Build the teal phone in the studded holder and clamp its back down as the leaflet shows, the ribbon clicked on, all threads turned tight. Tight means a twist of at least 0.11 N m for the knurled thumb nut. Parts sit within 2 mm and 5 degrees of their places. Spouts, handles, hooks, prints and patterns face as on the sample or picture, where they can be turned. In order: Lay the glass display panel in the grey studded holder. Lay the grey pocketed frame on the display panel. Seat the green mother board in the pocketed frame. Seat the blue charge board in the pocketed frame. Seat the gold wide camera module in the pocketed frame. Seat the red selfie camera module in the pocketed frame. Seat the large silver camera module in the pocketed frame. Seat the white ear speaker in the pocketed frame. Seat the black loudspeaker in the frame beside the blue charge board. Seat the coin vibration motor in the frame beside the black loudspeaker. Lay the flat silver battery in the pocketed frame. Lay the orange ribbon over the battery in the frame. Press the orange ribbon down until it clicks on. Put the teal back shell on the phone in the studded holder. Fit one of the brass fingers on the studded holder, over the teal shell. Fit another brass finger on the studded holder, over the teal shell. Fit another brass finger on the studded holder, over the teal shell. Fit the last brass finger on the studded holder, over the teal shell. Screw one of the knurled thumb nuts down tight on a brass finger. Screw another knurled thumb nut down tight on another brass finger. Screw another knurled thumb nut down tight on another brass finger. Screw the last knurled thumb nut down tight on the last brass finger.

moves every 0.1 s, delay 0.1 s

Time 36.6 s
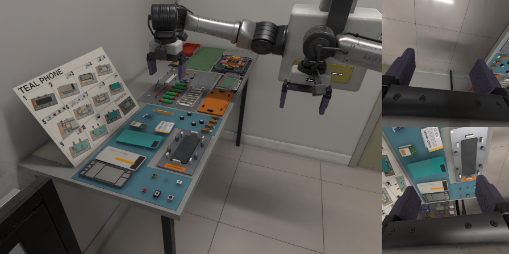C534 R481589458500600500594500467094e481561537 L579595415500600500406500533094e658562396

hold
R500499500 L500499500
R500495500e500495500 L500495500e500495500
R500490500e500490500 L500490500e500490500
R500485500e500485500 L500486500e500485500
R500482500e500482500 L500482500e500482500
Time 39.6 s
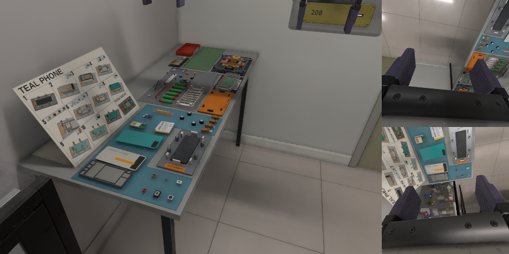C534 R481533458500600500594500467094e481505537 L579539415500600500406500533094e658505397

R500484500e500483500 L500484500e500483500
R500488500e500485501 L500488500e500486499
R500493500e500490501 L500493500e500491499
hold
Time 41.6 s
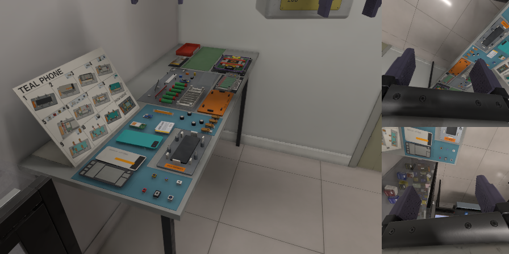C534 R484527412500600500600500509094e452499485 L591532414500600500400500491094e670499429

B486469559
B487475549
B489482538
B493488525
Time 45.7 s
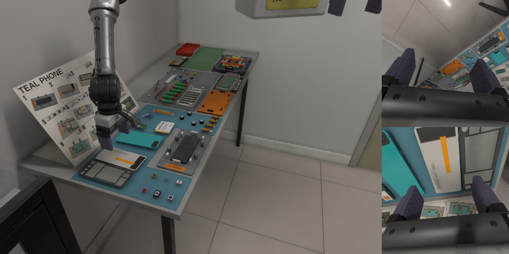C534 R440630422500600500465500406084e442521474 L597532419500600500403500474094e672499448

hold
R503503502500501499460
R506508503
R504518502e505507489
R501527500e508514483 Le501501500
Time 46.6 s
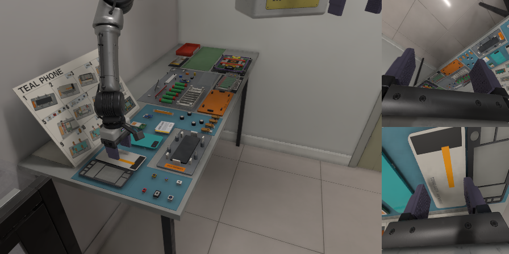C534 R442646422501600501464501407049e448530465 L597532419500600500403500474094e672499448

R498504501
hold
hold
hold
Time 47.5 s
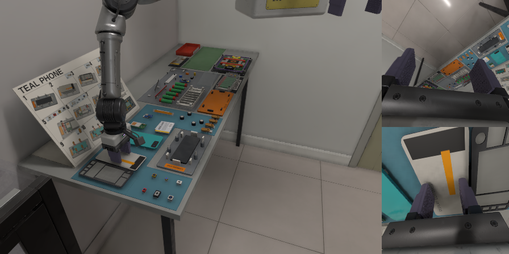C534 R441648422501600500464501407044e448532464 L597532419500600500403500474094e672499448

R499504501499501500500
R500504500
R501502501
R502502503
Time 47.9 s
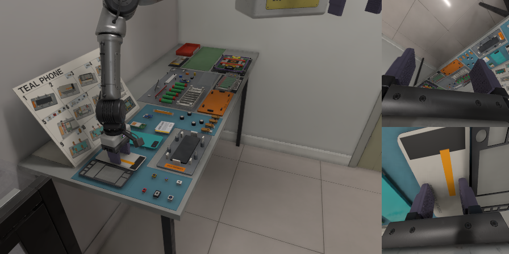C534 R441649423500600500463500407044e449532464 L597532419500600500403500474094e672499448

R503502506
R504502508
R504502507
R503502505
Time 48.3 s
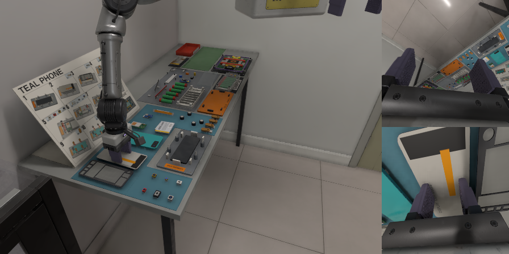C534 R442649425500600500463500407044e448532465 L597532419500600500403500474094e672499448

R502500503
R502498502500500500538
R501497501
R500497500
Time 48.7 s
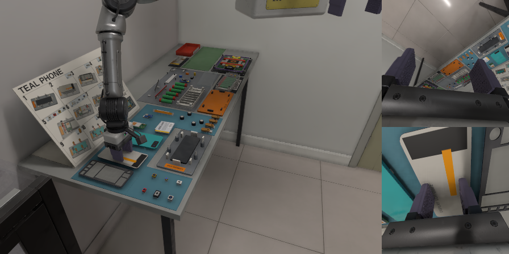C534 R442649426500600500463500407050e447531465 L597532419500600500403500474094e672499448

R500498500
R500498500
hold
hold
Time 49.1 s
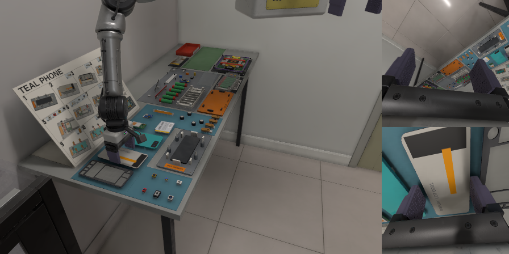C534 R442648426500600500463500407082e447530466 L597532419500600500403500474094e672499448

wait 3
R500502500
R500504499
R500505499
R500505499
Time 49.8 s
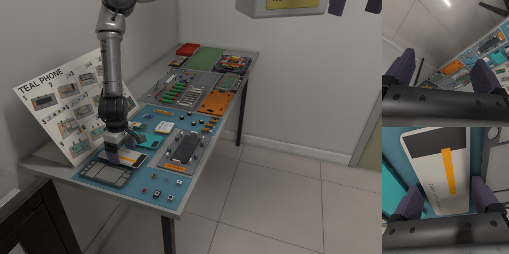C534 R442649425500600499463500407082e448531465 L597532419500600500403500474094e672499448

hold
R500501500
hold
R500500500500500500490
hold
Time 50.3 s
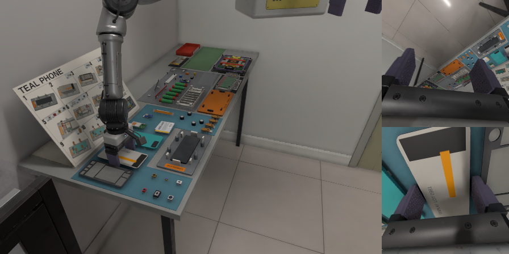C534 R442650425500600499463500407082e448532464 L597532419500600500403500474094e672499448

hold
hold
hold
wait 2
R500500500501500500496
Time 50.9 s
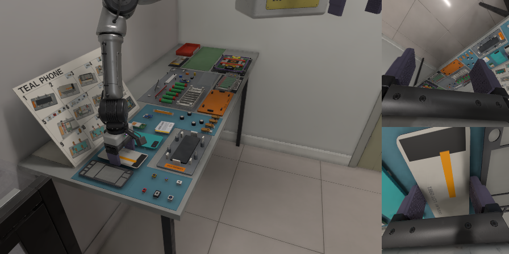C534 R442650425500600499463500407075e448532464 L597532419500600500403500474094e672499448

hold
R500500500500500500500
hold
hold
R500494500
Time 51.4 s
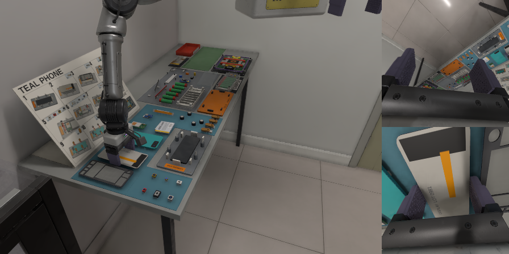C534 R442650425500600500463500407075e448532464 L597532419500600500403500474094e672499448

R502486501500499500500
R510476502500491500500
R522472503500481500500
R536480505500470500500
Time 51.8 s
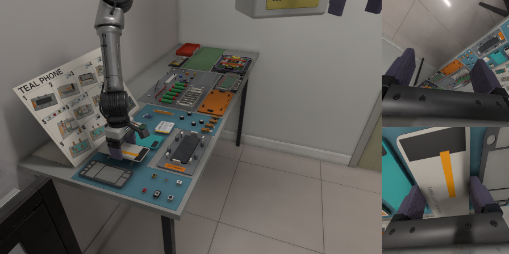C534 R447641426500600500477500403075e444526470 L597532419500600500403500474094e672499448

R547492508500461500500
R552498508500457500500
R552500509500456500500
R552500509500456500500
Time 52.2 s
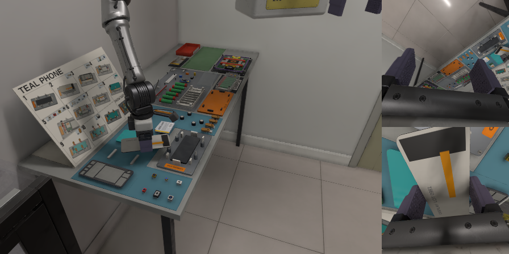C534 R468639430500600500538500407075e444525470 L597532419500600500403500474094e672499448

R552500509500456500500e507506484
R552500508500457500500
R549501507500459499500
R537506507501469500500
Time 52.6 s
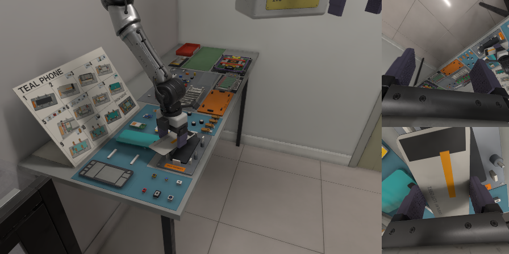C534 R490639435500600499586499450075e448528463 L597532419500600500403500474094e672499448

R523511505500480500500
R511512502500490500500
R503511500
R500507500
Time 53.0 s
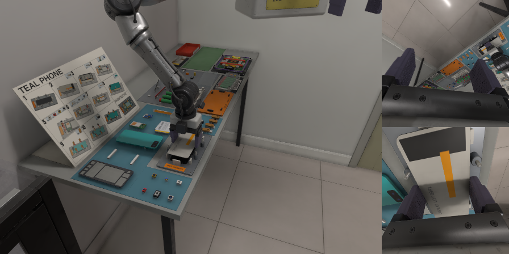C534 R497644436500600500595500467075e452533458 L597532419500600500403500474094e672499448

R499502500
hold
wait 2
R500501499
R500502499501500499500
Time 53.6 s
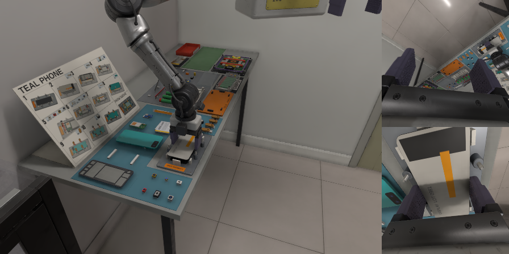C534 R496644436500600500594500467075e452533457 L597532419500600500403500474094e672500448

R500502499
R500503499500500500500
R500504500
R500505500
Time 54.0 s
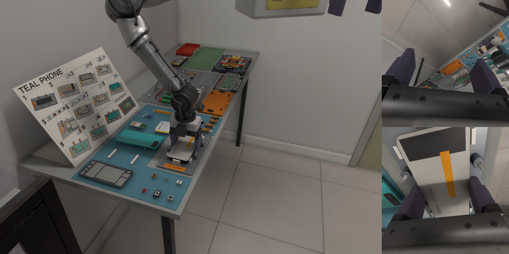C534 R496646436500600500594500467075e453534457 L597532419500600500403500474094e672500448

R500505500
R500505500
R500504500
R500503500
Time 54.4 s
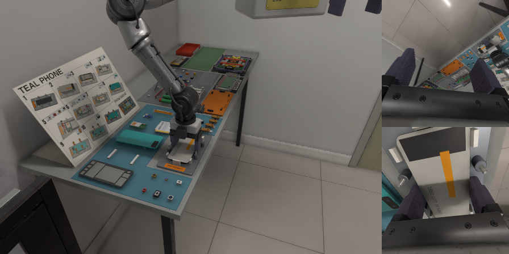C534 R496648436500600500594500467075e453535456 L597532419500600500403500474094e672500448

R500502500
hold
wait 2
R500500500500500500510
R500500500500500500504
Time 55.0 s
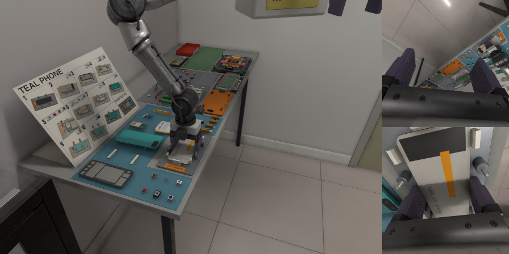C534 R496648436500600500594500467075e454535456 L597532419500600500403500474094e672500448

hold
hold
R500497500
R500491500
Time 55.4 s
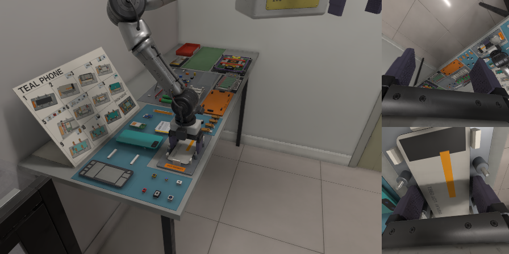C534 R496648436500600500594500467079e454535456 L597532419500600500403500474094e672500448

R495483497500504500505
R486476493500510500500
R473479488500519500500
R460489482500528500500
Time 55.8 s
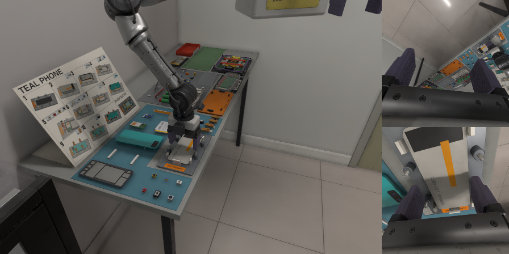C534 R493640433501600500590499457084e449529462 L597532419500600500403500474094e672500448

R453497478500533500500
R451500477500535500500
R450500477500535500500
R450500478500535500500
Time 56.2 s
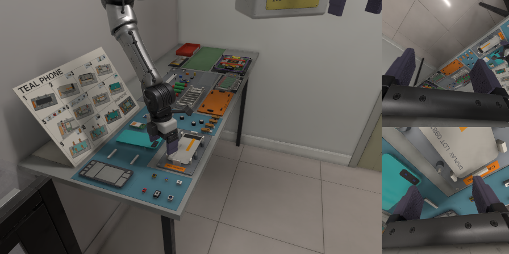C534 R472639424501600500558500419084e446527466 L597532419500600500403500474094e672500448

R451499477500535500500
R451500477500535501500
R451501477500535501500
R451502477500535500500
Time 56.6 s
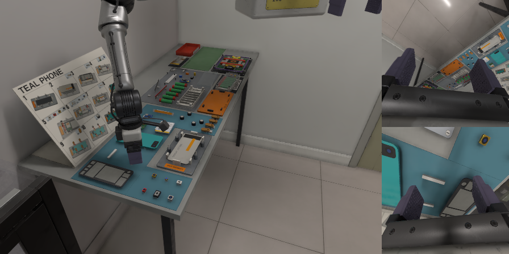C534 R451639413500600500509500400084e448529464 L597532419500600500403500474094e672500448

R457509480500531500500e514515481
R468518485500523500500
R482520490500514500500
R493517497
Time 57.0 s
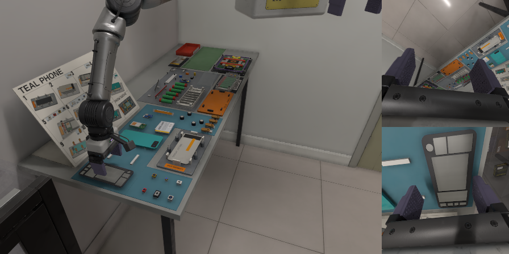C534 R435644404501600500468500405084e455539456 L597532419500600500403500474094e672499448

R498510500500501501500
R500504500
R500501500
hold
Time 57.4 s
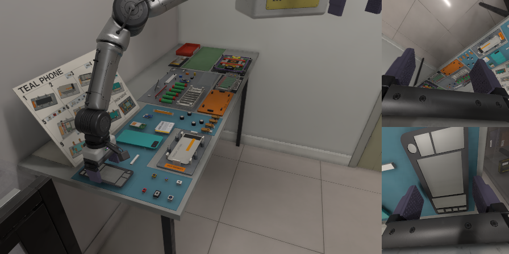C534 R434647404501600500465500406084e456541455 L597532419500600500403500474094e672499448

hold
R500502500
R500503500
R500504500
R499504500
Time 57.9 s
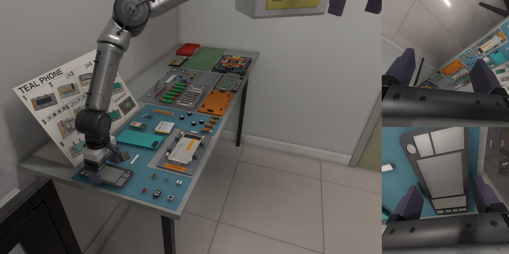C534 R434648404501600500465500406084e457542455 L597532419500600500403500474094e672499448

R500504500
R501503500
R500502500
hold
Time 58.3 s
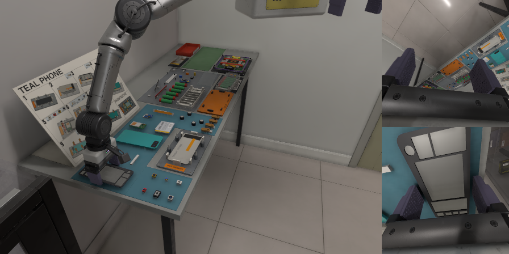C534 R434650404500600500466500406084e457544454 L597532419500600500403500474094e672499448

hold
R500500500500500500486
hold
hold
hold
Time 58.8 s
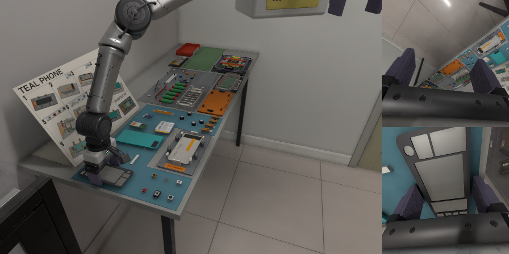C534 R434650404500600500466500406078e457544454 L597532419500600500403500474094e672499448

hold
hold
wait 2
R500494500
R502486501500499500500
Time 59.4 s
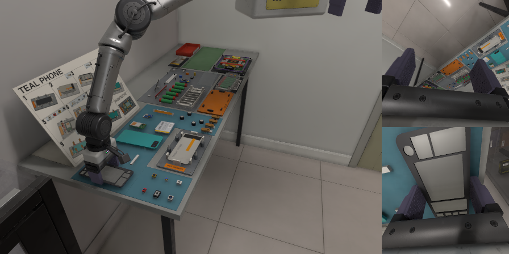C534 R434649404500600500466500406075e457543455 L597532419500600500403500474094e672499448

R509476504500493500500
R520472510500485500500
R535480516500476500500
R546492522500468500500
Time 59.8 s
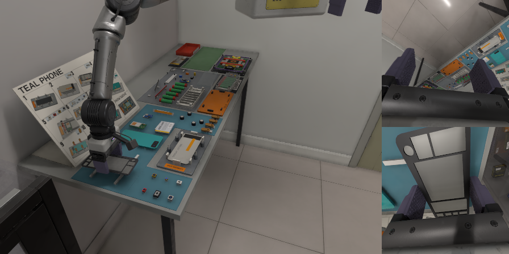C534 R442639408500600500487500401075e449531461 L597532419500600500403500474094e672499448

R551498523500464499500
R551500523500464499500
R551500523501464500500
R551500524501464500500
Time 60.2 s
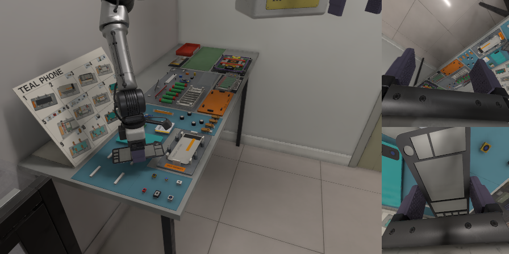C534 R464639419500600500540500408075e446527466 L597532419500600500403500474094e672499448

R551500524500464500500e501499497
R550501523500464500500
R550500522500464500500
R547501522501466500500
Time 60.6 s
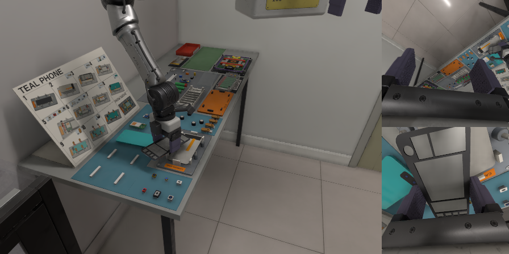C534 R486639430500600499582500443075e448528464 L597532419500600500403500474094e672499448

R535506517501475499500
R522511510500484499500
R510512504500493500500
R503511502500498500500
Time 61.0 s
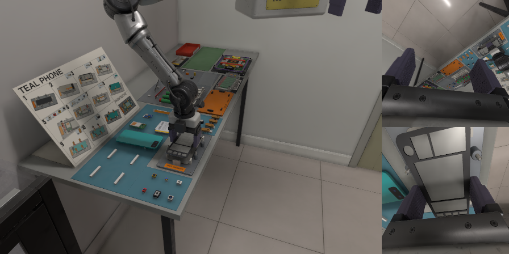C534 R496642435500600500594500467075e451532459 L597532419500600500403500474094e672499448

R500506500
hold
hold
R500500500
hold
